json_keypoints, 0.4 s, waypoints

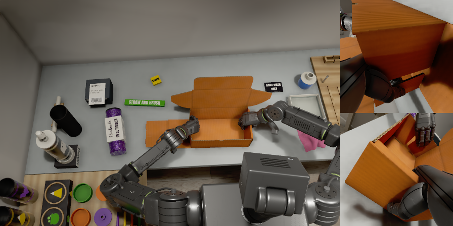R 466 -124 817, 3 0 -100, 11 99 1, 10, tips 11 27 103, 18 49 105, 4 51 105, -11 52 102, -23 51 92. L 498 131 836, 75 6 -66, -3 100 6, 0, tips 11 -30 104, 18 -40 105, 4 -43 105, -11 -42 102, -22 -41 92. Base. Camera -39 188 2113, 42 3 -91, -4 -100 -5
{"right": {"points": [463.2, -124.4, 936.9, 464.8, -139.1, 816.9, 468.1, -108.9, 817.0], "thumb": [11.0, 26.7, 103.4], "index": [18.0, 48.7, 104.9], "middle": [3.8, 50.7, 104.6], "ring": [-10.7, 51.8, 101.5], "little": [-23.4, 51.4, 92.1]}, "left": {"points": [407.7, 123.4, 915.0, 497.3, 141.1, 836.4, 497.9, 121.2, 835.2], "thumb": [11.3, -30.0, 104.4], "index": [18.4, -40.5, 105.0], "middle": [3.9, -42.7, 104.8], "ring": [-10.5, -42.2, 101.6], "little": [-22.4, -41.1, 91.6]}, "base": [0.0, 0.0, 0.000]}

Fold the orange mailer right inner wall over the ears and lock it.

{"right": {"points": [460.9, -121.3, 933.1, 458.4, -141.2, 813.7, 461.9, -108.5, 812.7], "thumb": [11.0, 25.7, 103.4], "index": [18.2, 50.3, 105.2], "middle": [3.8, 52.5, 104.8], "ring": [-10.8, 53.5, 101.7], "little": [-23.5, 53.1, 92.3]}, "left": {"points": [409.7, 122.2, 912.5, 496.5, 140.2, 830.9, 497.1, 120.3, 829.7], "thumb": [20.3, -62.2, 85.8], "index": [15.4, -24.5, 97.0], "middle": [3.9, -36.7, 100.8], "ring": [-9.5, -38.2, 99.6], "little": [-22.0, -39.7, 91.3]}, "base": [0.0, 0.1, 0.000]}
